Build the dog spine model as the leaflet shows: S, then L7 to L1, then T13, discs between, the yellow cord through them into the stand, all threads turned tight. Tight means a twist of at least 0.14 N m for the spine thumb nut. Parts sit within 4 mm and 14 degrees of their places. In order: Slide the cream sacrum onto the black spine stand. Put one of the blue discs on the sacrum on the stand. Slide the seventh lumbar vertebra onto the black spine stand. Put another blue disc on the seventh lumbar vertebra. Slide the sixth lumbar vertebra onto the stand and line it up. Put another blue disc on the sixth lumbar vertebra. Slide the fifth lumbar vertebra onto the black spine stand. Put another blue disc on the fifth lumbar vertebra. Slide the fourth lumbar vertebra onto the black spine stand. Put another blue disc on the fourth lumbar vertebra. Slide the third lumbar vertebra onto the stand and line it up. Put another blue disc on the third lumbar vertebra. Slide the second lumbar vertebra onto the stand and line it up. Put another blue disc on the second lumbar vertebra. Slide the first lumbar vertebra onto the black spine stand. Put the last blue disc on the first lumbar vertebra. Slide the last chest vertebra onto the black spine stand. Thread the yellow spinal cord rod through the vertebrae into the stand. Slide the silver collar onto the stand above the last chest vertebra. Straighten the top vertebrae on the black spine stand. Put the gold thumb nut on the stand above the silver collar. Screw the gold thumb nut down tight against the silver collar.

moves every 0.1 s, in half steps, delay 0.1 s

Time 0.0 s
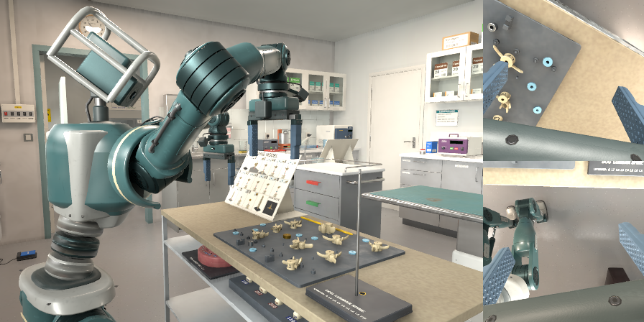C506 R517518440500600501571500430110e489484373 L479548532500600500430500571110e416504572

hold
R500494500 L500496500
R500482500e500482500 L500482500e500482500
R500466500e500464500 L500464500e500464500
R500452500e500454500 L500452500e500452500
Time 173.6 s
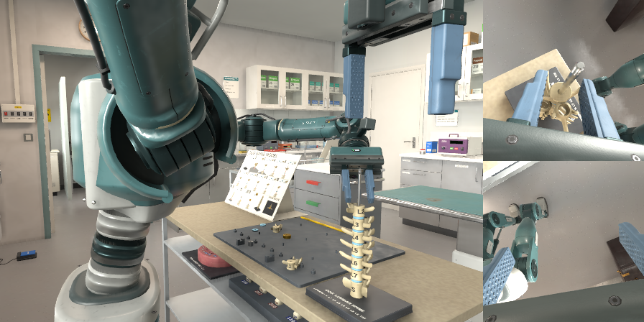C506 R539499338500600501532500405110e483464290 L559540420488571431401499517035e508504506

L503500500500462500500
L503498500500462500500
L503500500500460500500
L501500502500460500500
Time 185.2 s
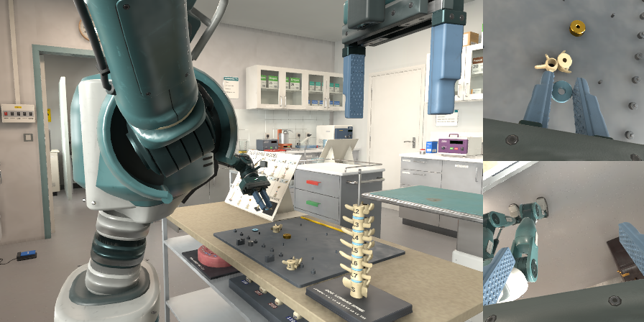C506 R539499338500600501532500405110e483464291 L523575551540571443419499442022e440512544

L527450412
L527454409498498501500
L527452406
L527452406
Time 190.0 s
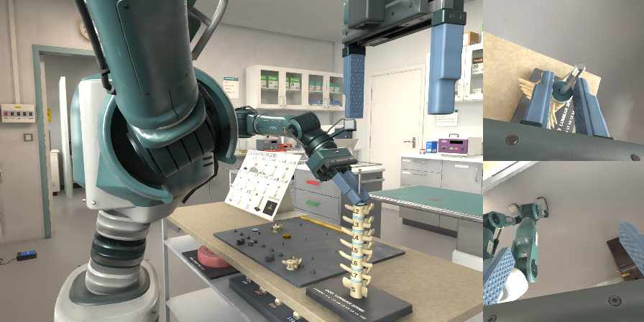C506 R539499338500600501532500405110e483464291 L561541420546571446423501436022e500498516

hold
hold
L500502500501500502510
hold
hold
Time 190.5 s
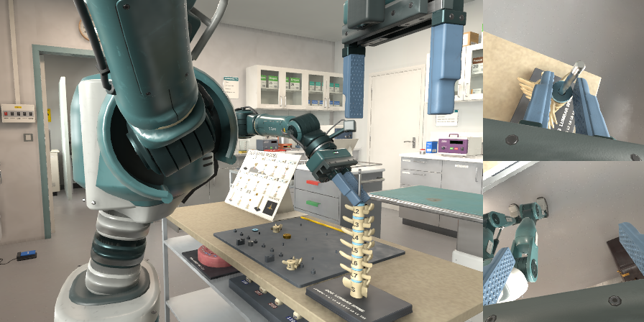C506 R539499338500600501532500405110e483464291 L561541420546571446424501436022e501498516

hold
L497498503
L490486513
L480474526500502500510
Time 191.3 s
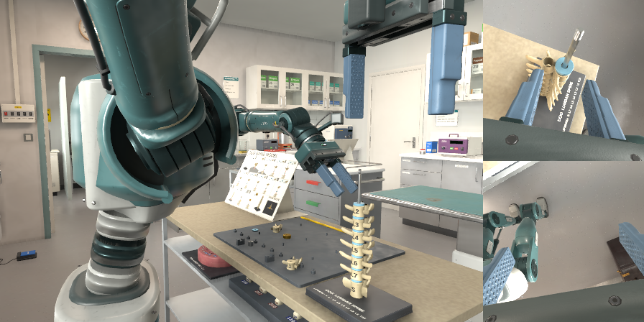C506 R539499338500600501532501405110e483464291 L554537429543571445421501439042e493497524

L456568561498534501500
L459572561500536500500
L459570558500536500500e449542526
L459570558500534500500e454538519
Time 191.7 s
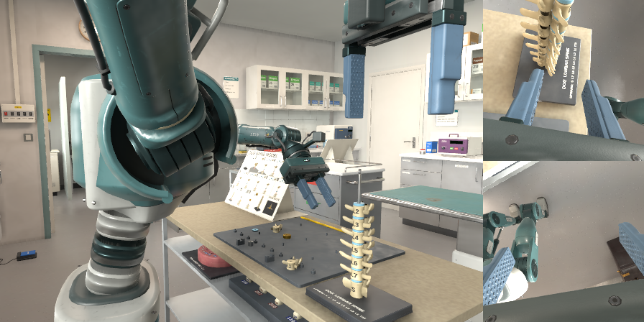C506 R539499338500600501532501405110e483465291 L546547440530571437410500456042e480507534

L460572555502534499500e458538515
L462572551502534499500e469534509
L466570548500532500500
L471570544500528500500
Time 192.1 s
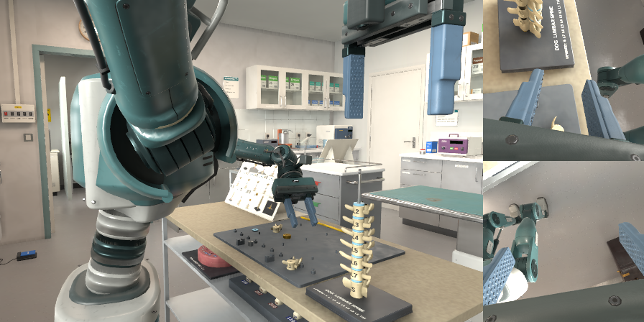C506 R539499338500600501532501405110e483464290 L536564453512571430401500483042e471515537

L475568536500524500500
L480564526503522500500
L488558514503516500500
L497546505500510500500
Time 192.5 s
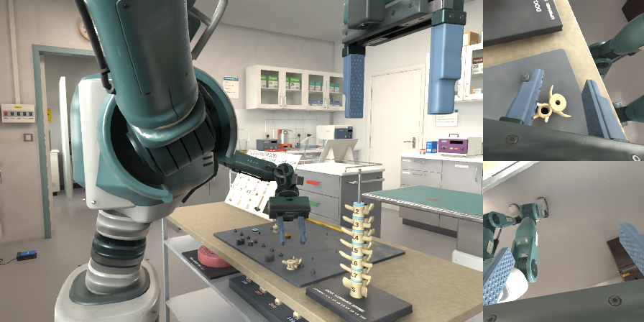C506 R539499338500600501532500405110e483464290 L531578461498571429400499502042e468521537

L498526501500506500500
L500508500
hold
hold
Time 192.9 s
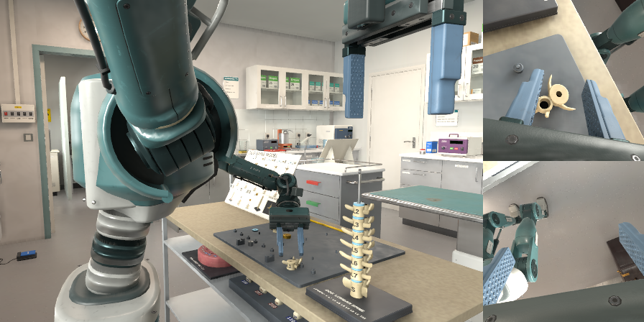C506 R539499338500600501532500405110e483464290 L530585462495571429400499507042e470524536

L500512500500500500497
L500524500
L500526500500500500497
L500520500500500500497
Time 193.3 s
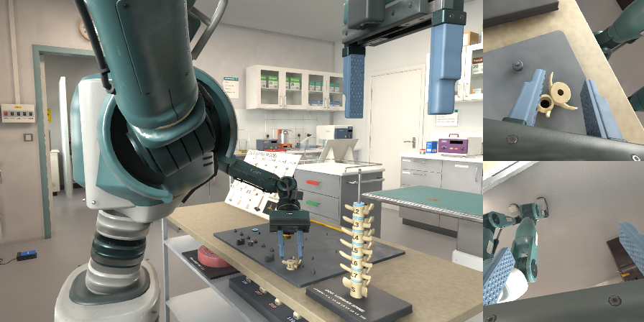C506 R539499338500600501532500405110e483464290 L530588462494571429400499507037e470525535

L500510500500500500496
hold
hold
L500500500500500500497
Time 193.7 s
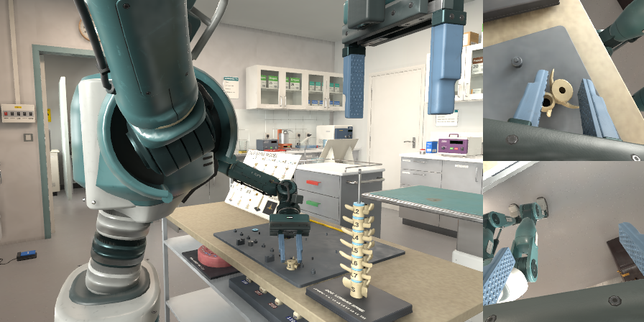C506 R539499338500600501532500405110e483464290 L530589462494571429400499507033e470526535

hold
L500500500500500500497
hold
L500500500500500500497
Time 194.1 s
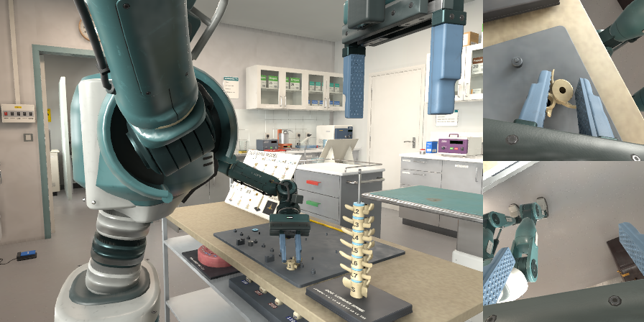C506 R539499338500600501532500405110e483464290 L530589462495571429400499507027e470526535

hold
L500500500500500500497
hold
L500500500500500500497
hold
L500488500500500500497
L500466500
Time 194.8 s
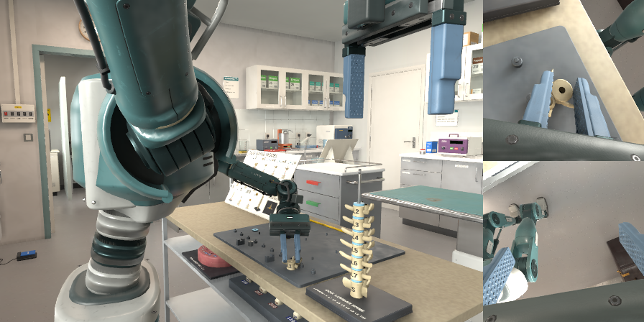C506 R539499338500600501532500405110e483464290 L530589462495571429400499507023e470526535

L503440497
L507422492500502500497e505462509
L510410484
L515408477500504500500
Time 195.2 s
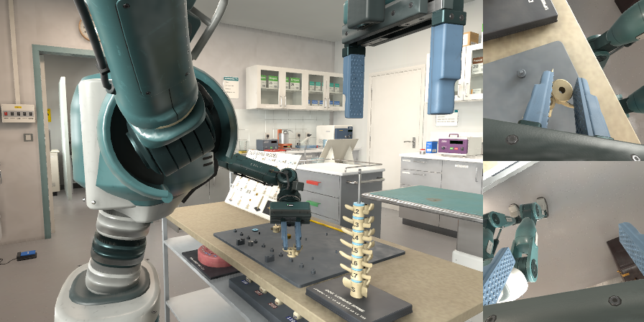C506 R539499338500600501532500405110e483464290 L531578461494571430400500508023e470521536

L519408472500506500500
L522406467500506500500
L525404464500506500500
L527406463500506500500
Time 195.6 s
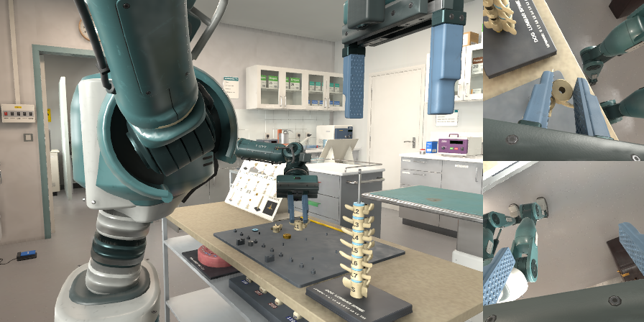C506 R539499338500600501532500405110e483464290 L534561457492571430401500510023e476514535

L526404462498508501500e545458477
L527404460498508501500e547456472
L529406459500508500497e549456468
L530408458500506500500e547454462
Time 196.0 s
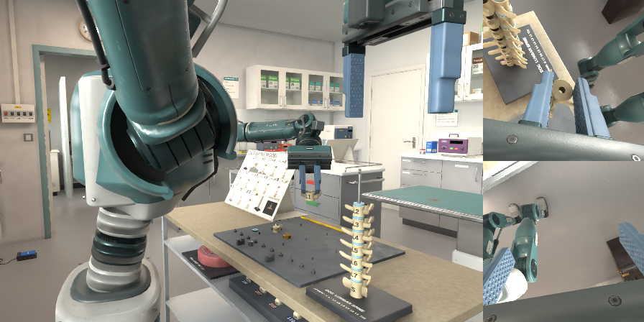C506 R539498338500600501532500405110e483464290 L540538448488571431401499516023e486505530

L536408456499506498500e551452454
L544416452500508500500e556458442
L556436448500508500500
L569464445500508500500
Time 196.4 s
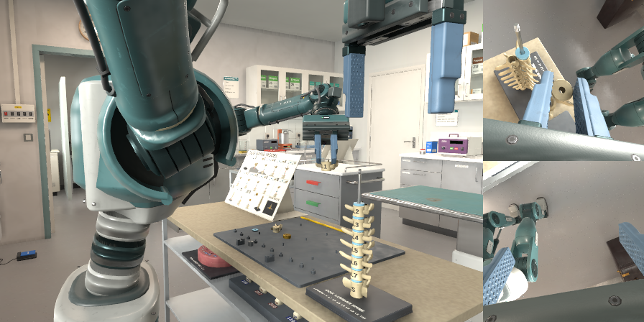C506 R539498338500600501532500405110e483464291 L547521440485571431402499520023e497496520

L568486451499506498500
L555498463499504498500
L534502478
L515502490
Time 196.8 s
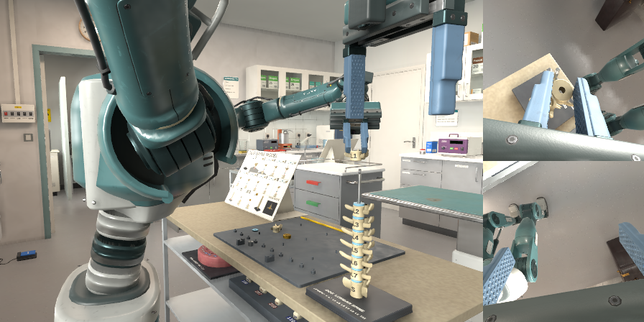C506 R539499338500600501532500405110e483464291 L561514428481571432403499526023e508493504

hold
hold
hold
hold
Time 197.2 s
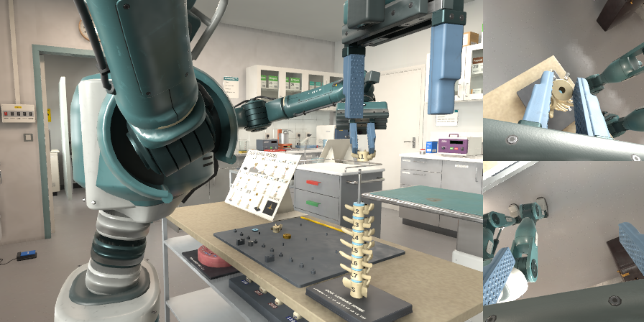C506 R539499338500600501532500405110e483464290 L563515427481571432403500526023e510492501

L492502486500506500500
L485502471500514500500
L482504465500516500500
L483508470500514500500
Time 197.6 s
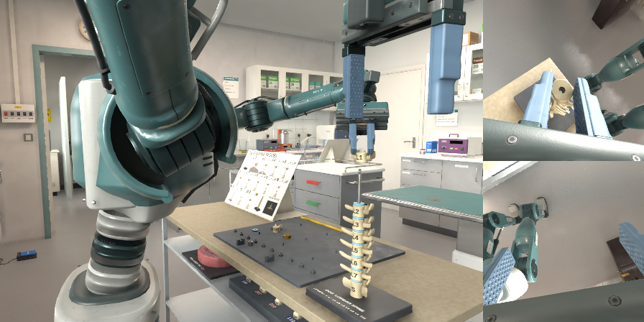C506 R539499338500600501532500405110e483464290 L561515423477571433405500532023e511493499

L489512483
L496516495
L500516500
L500514500
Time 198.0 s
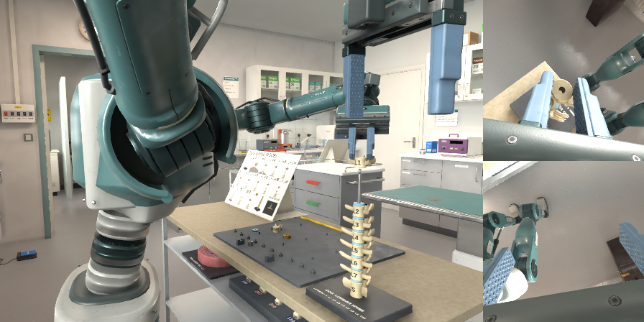C506 R539499338500600501532500405110e483464291 L559517420474571434407500536023e512494497

L500508500
hold
hold
hold
L500522500
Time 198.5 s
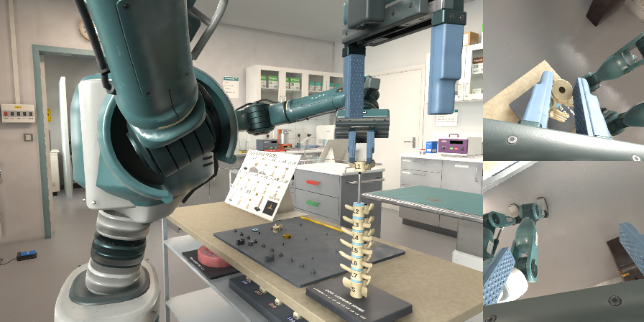C506 R539499338500600501532500405110e483464290 L559519420474571434407500536023e512495497

L500548500
L500568500
L500570500
L500556500
